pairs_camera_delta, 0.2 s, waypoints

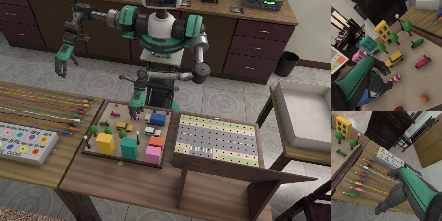R -531 -226 1218, -6 69 72, -37 66 -65, 96, tips 15 -12 123, 21 106 124, 4 106 125, -13 107 122, -28 104 102. L -173 13 1223, -6 68 73, 17 -71 68, 23, tips 15 -28 124, 23 -65 126, 7 -66 125, -10 -40 66, -21 -39 60. Base. Camera 1790, 5 -68 -73

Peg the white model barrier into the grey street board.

R: position x=+0 y=+0 z=+0 thumb thumb_x=+0 thumb_y=+0 thumb_z=+0 index index_x=+0 index_y=+0 index_z=+0 ring ring_x=+0 ring_y=+0 ring_z=+0 little little_x=+0 little_y=+0 little_z=+0 | L: position x=+0 y=+1 z=+1 rotation rx=+0.3 ry=+0.0 rz=+0.0 thumb thumb_x=+0 thumb_y=+0 thumb_z=+0 index index_x=+0 index_y=+0 index_z=+0 middle middle_x=+0 middle_y=+0 middle_z=+0 ring ring_x=+0 ring_y=+0 ring_z=+0 little little_x=+0 little_y=+0 little_z=-1
